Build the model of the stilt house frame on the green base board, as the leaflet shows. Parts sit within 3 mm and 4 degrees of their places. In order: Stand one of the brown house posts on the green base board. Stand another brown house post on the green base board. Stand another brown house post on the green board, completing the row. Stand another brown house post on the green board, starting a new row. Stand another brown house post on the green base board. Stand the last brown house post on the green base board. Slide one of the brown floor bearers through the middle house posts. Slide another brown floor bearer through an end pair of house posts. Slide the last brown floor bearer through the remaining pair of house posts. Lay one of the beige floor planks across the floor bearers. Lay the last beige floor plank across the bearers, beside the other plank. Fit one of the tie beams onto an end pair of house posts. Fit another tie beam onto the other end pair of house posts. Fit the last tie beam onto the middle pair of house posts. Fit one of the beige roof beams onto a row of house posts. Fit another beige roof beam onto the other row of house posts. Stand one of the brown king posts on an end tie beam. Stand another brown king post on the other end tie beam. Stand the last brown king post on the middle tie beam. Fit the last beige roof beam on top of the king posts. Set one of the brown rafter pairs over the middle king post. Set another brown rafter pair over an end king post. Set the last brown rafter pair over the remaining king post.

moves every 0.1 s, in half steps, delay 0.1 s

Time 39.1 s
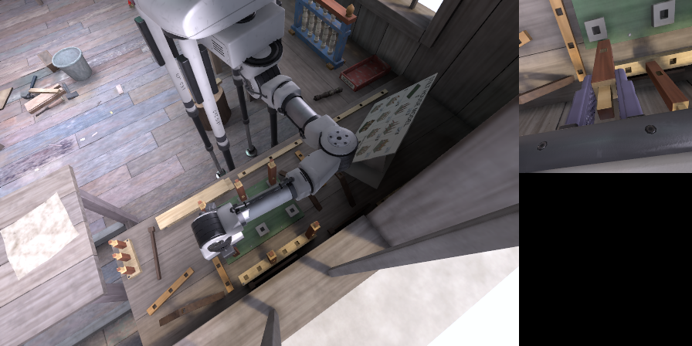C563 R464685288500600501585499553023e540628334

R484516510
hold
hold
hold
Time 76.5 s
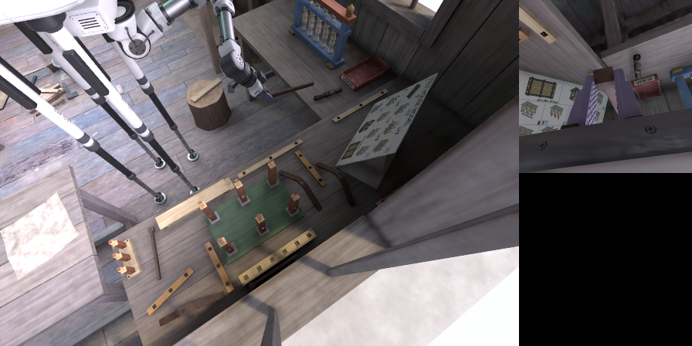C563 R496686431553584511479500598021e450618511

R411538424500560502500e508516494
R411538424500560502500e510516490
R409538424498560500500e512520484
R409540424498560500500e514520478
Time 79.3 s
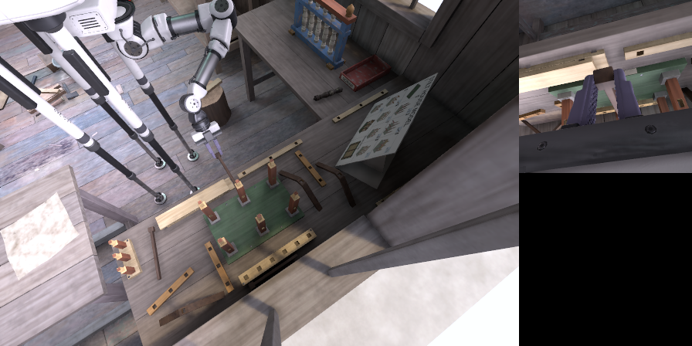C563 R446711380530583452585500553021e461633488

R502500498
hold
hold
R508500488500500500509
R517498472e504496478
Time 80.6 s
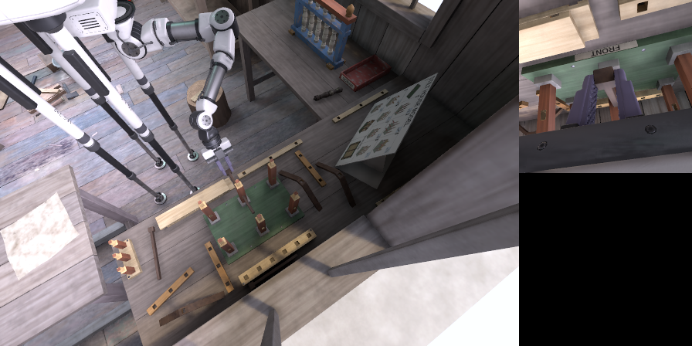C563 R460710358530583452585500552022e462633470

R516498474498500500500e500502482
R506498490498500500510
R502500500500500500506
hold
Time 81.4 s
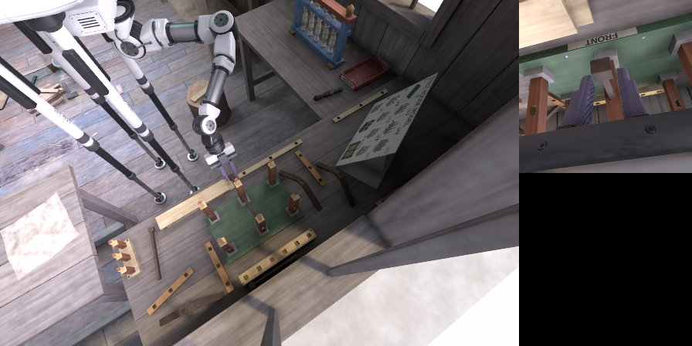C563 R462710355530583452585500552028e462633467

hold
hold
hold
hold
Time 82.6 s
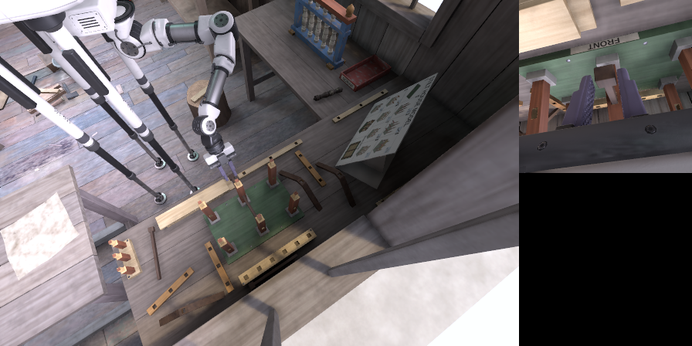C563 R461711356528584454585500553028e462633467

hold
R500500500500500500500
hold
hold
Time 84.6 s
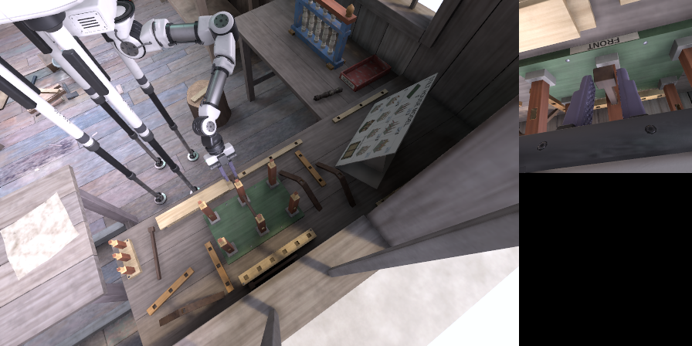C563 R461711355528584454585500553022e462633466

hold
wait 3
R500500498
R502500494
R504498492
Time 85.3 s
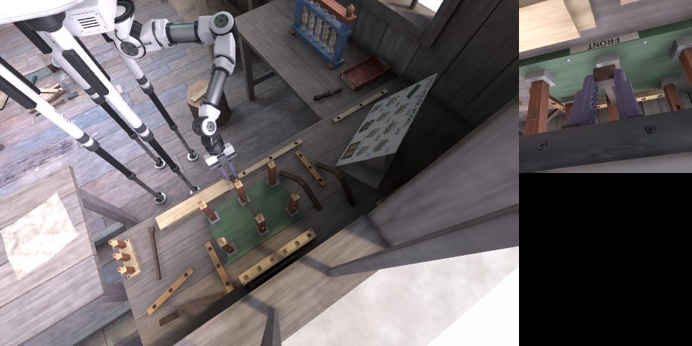C563 R461711355528584454585500553021e462633466

R506498490
R506498490
R506500490
R506500490
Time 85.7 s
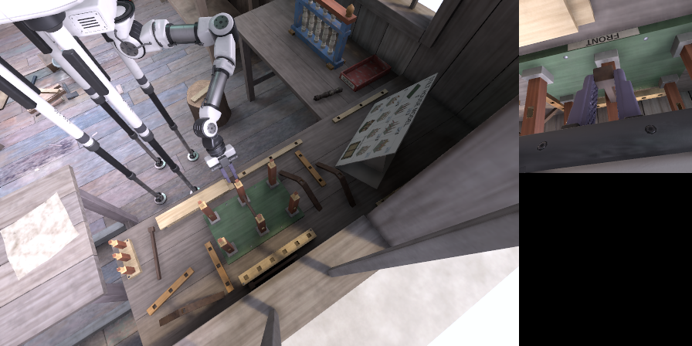C563 R463711353528584454585500553021e462634464

R506500490
R506498490
R506498490
R506500490
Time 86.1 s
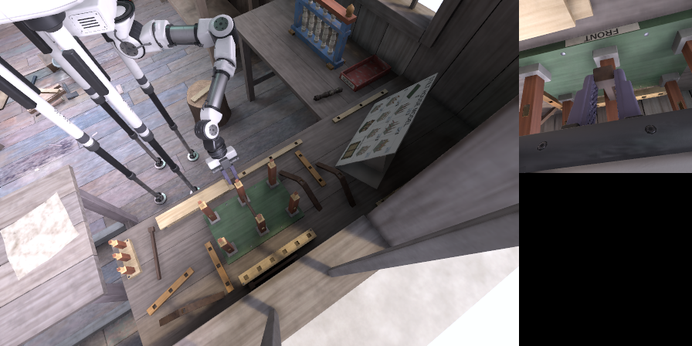C563 R464711351528584454585500553021e462634463

R506500490
R500500500
hold
hold
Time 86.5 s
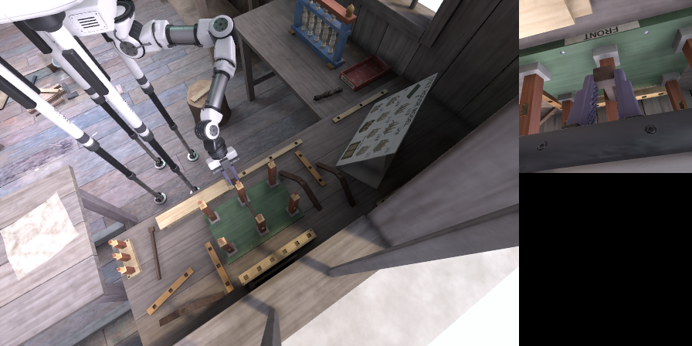C563 R464711351528584454585500553021e462634463

hold
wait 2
R500500502498500500510
R498500506498500500507
R496500508
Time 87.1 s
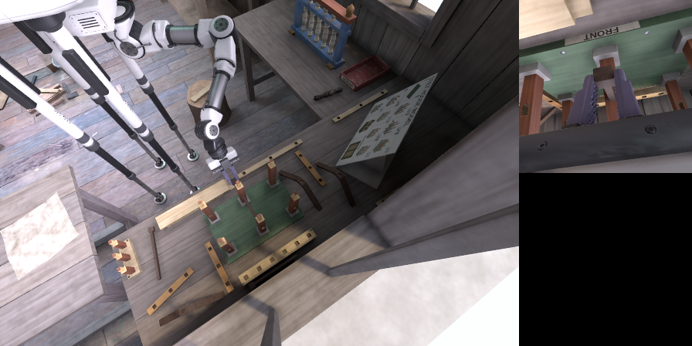C563 R464711351528584454585501553021e462635463

R494500510
R494500510
hold
hold
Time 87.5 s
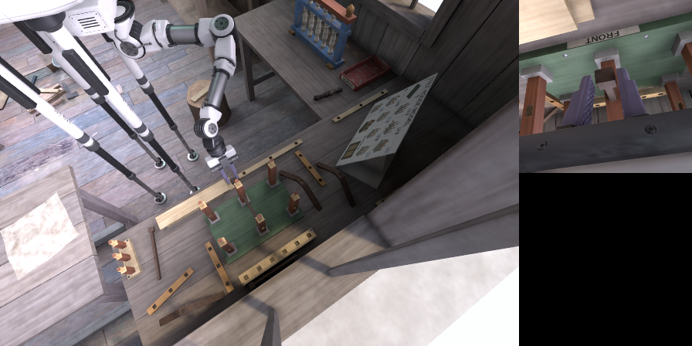C563 R463711353528584454585501553028e462635465

hold
hold
hold
R494500508
R490500514
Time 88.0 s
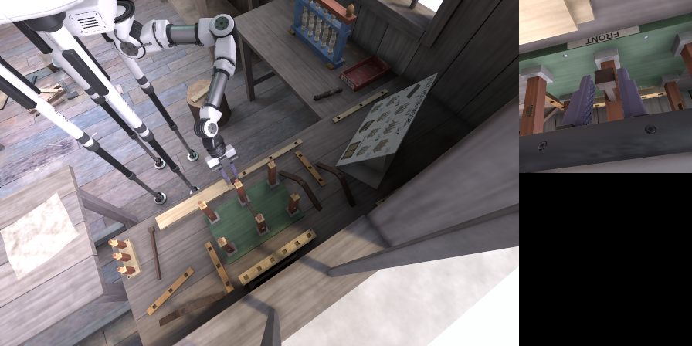C563 R463711353528584454585501553028e462635465

R492500512
hold
hold
hold
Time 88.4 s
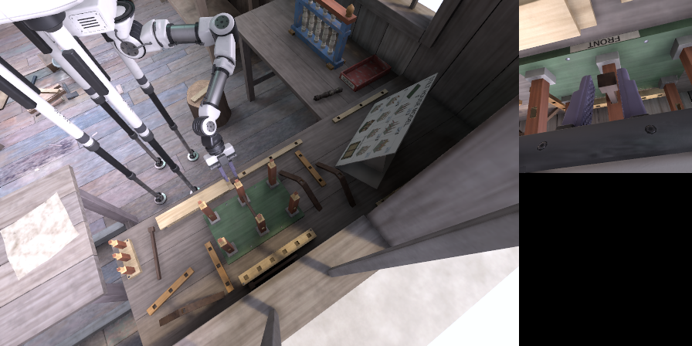C563 R461711355528584454585501553028e463635467

hold
R504500494
R508502486
R510502482498500498500
R510502484
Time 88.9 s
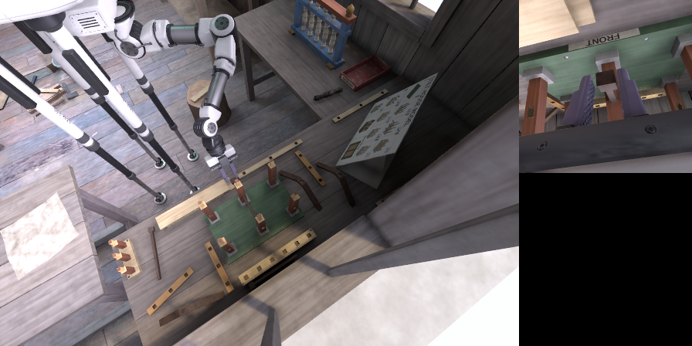C563 R463711353529584453585501553028e462636465

Re498494490
hold
hold
hold
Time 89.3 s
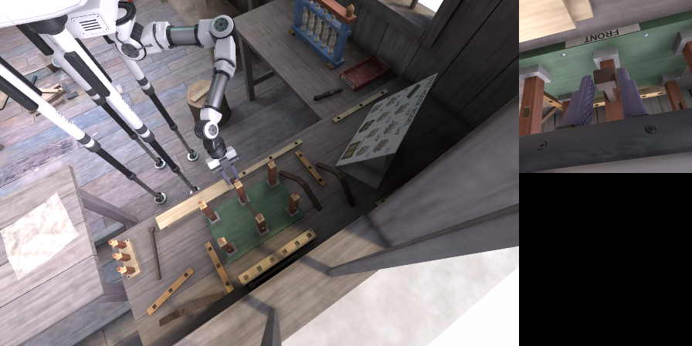C563 R463711352529583453585500553028e462635464

R500500500500500500472
hold
hold
hold
hold
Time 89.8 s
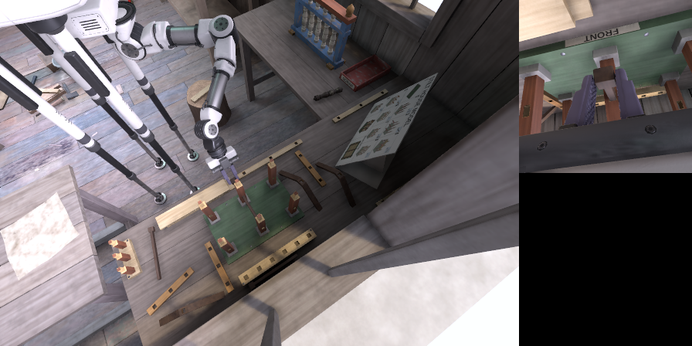C563 R463711352529583453585500553021e462635464

hold
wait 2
R492500514500500500509
R484500526
R486500522
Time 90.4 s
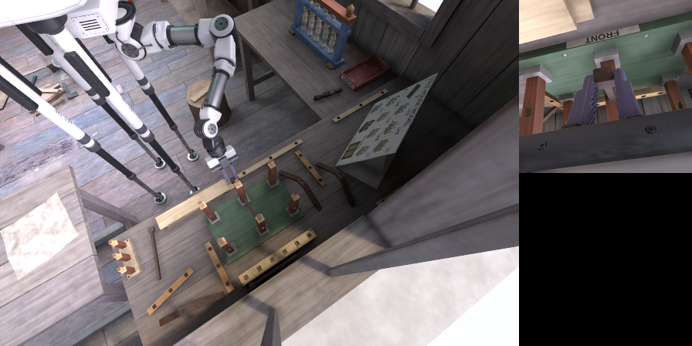C563 R462711354529583453585500553021e462635466

R494500508500500500510
R500500500500500500507
hold
hold
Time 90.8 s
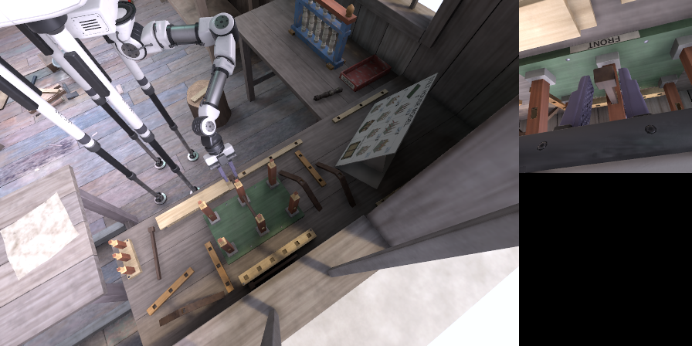C563 R461711355529583453585500553031e462635467

hold
hold
hold
R500500500500500500472
hold
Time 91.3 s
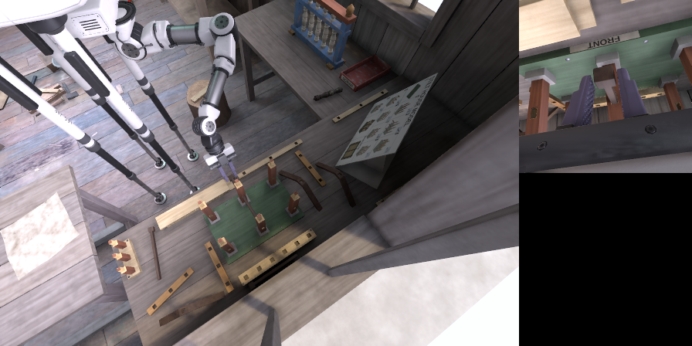C563 R461711355529583453585500553022e462635467

hold
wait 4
R504500496
R506498492
R506498490
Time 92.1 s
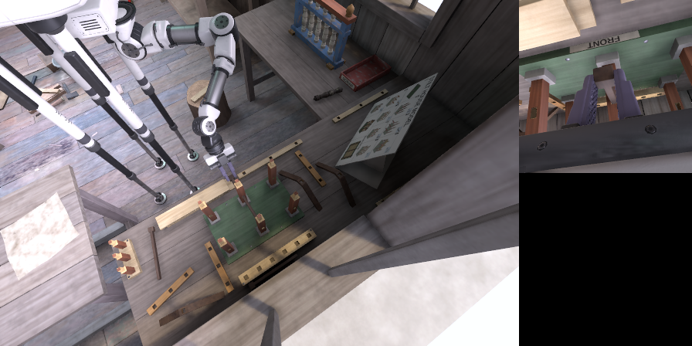C563 R462711355529583453585500553021e462635466

R506498490
R506498490
R506498490
R504498490
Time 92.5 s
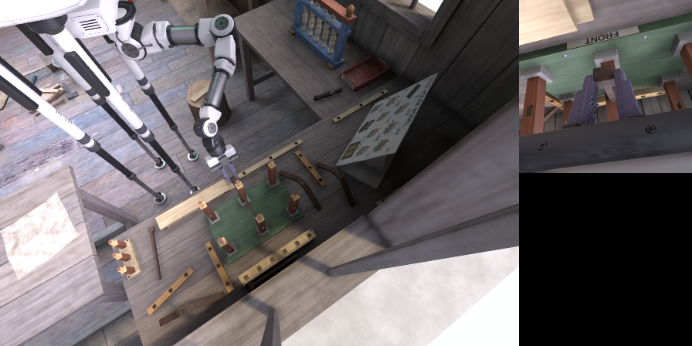C563 R463711353529584453585500553021e462635465

R508500488
R500502502
hold
R498502504500500500500
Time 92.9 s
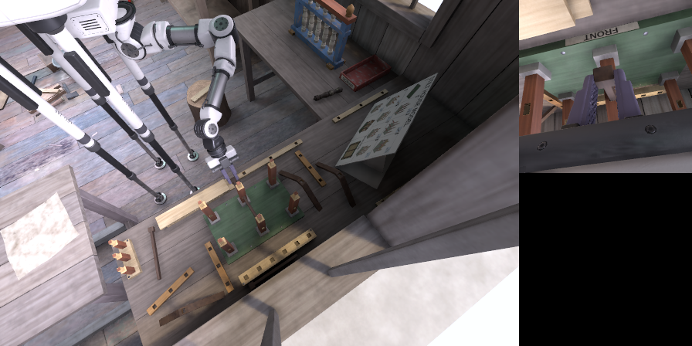C563 R463711353529583453585500553021e462635465

R498500500
hold
hold
R500500500500500500510
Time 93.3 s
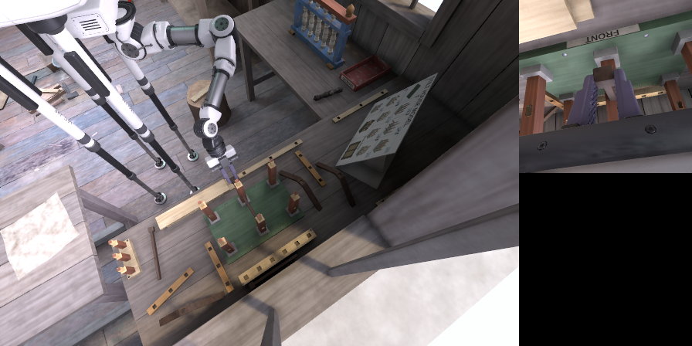C563 R463711353529583453585500553021e462635465

R500502502498500500507
R498502502
hold
hold
hold
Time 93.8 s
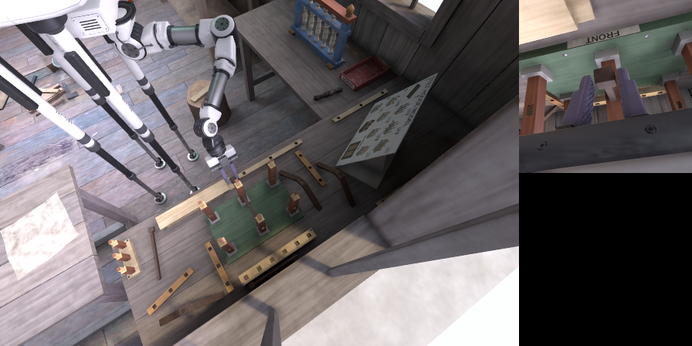C563 R462711353529583452585501553028e462636466

hold
hold
R496500508
R490500514
R492500512
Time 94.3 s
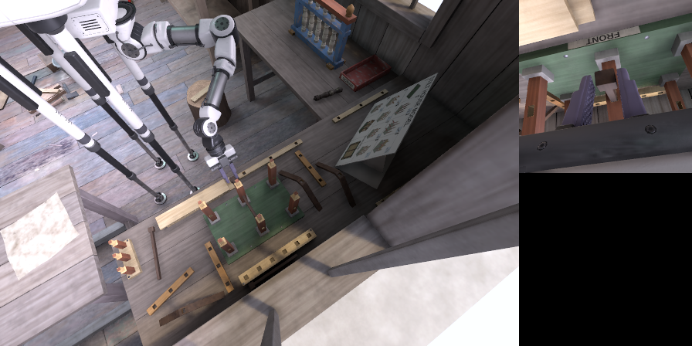C563 R462711354529583452585501553028e463636467

hold
hold
hold
hold
R506500492504500500500
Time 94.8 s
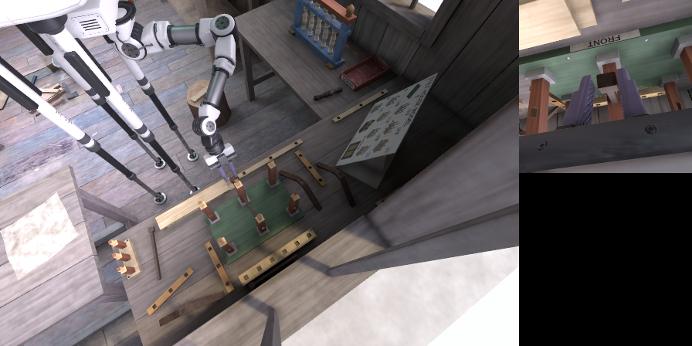C563 R461711355529583452585501553028e463636467

R510498484506498502500
R508498486
R504498494502500502500
hold
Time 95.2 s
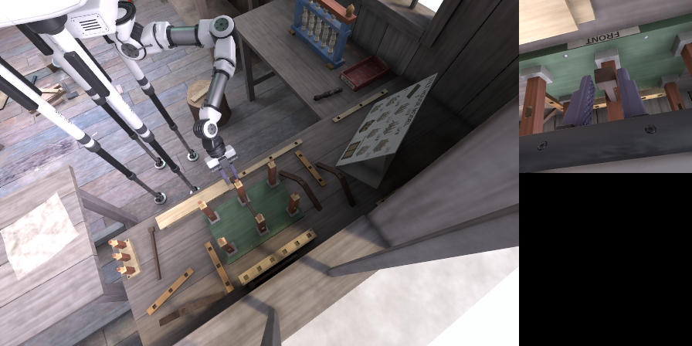C563 R463711353528585455584500554028e462635464

R500500500
hold
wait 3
R498502500
hold
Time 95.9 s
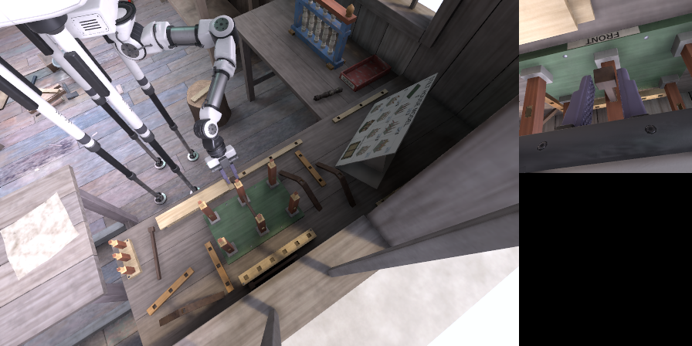C563 R463711353528585455585500553028e462635464

hold
hold
R502500500500500500472
Re500494500
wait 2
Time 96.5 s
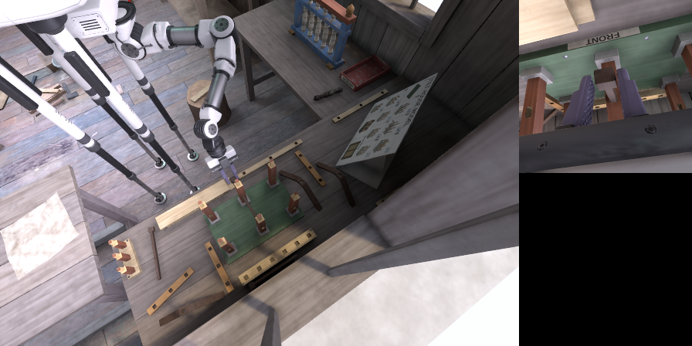C563 R463711353528585455585500553028e462635464

hold
hold
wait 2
R494504510500500500509
R488506520
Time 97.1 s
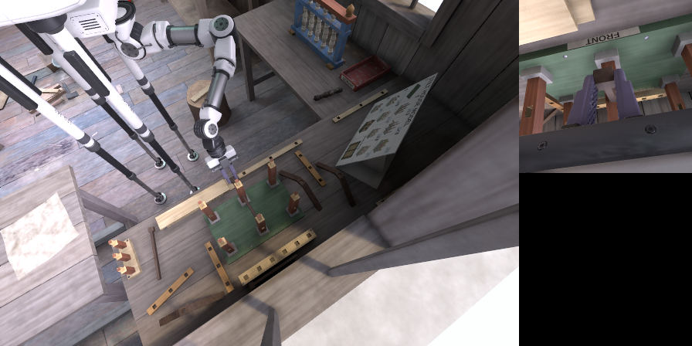C563 R462711353528585455585500553021e462635465

hold
R496502506502500502510
R500500500500500500507
R500500500
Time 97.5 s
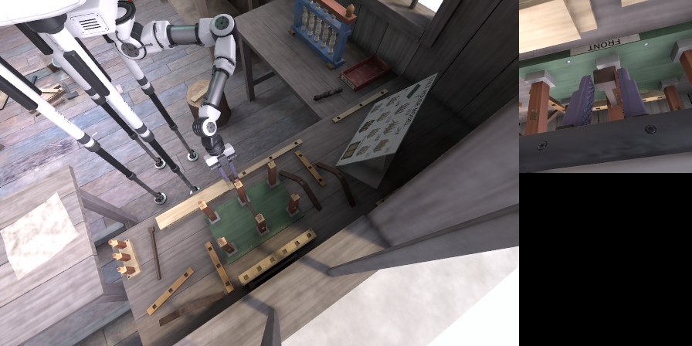C563 R461712355528585455585501553031e462635466

hold
hold
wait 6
R502500500
hold
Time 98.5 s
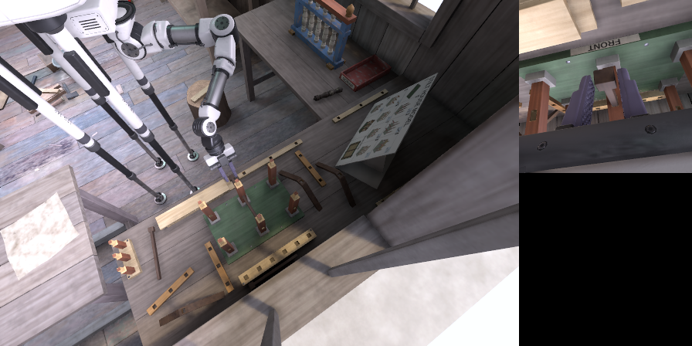C563 R461712355528584455585500553029e463635466

hold
hold
R500500500500500500472
hold
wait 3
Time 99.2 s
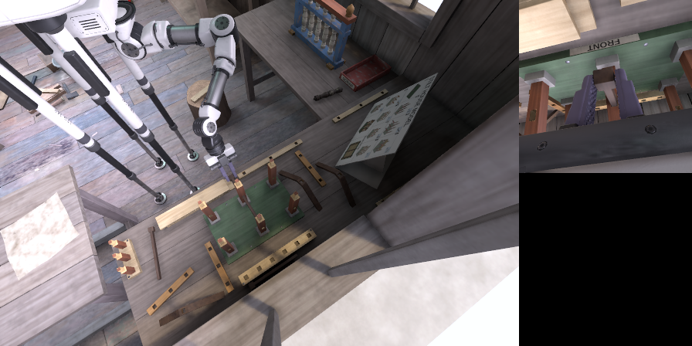C563 R461712355528584455585501553021e463636466

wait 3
R500500498
R500498492
R502498490
R504500490
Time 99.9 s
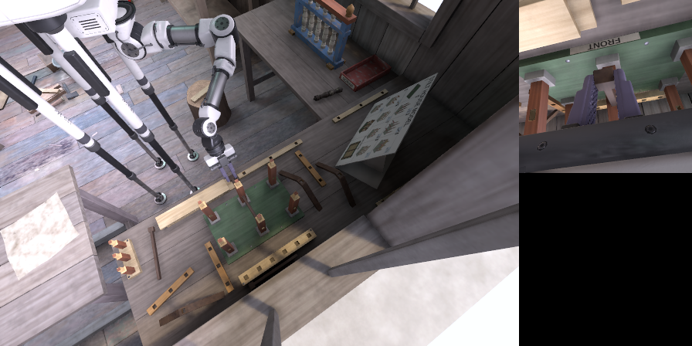C563 R461712354528585455585501553021e462636465

R506500490
R506500490e498494488
R506500490
R506498490
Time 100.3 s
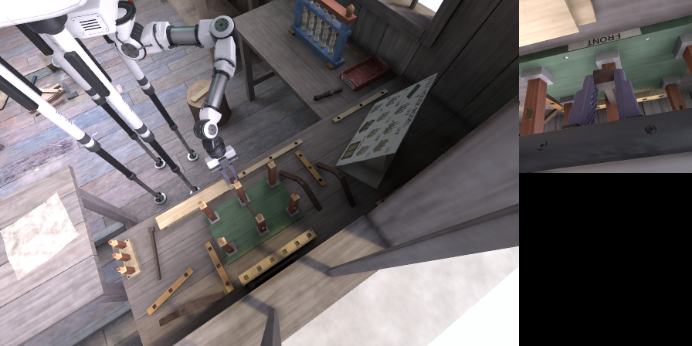C563 R463712352528585455585500553021e462635463

R506498490
R506500490
R506500490
R500500500500500500500
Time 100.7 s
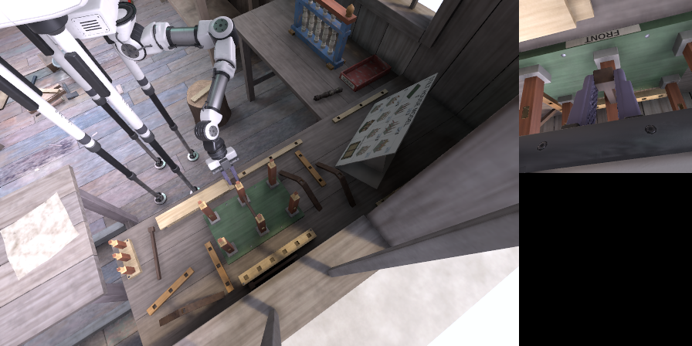C563 R463712351528585455584500554021e462635462

R500500500498500500500
hold
hold
hold
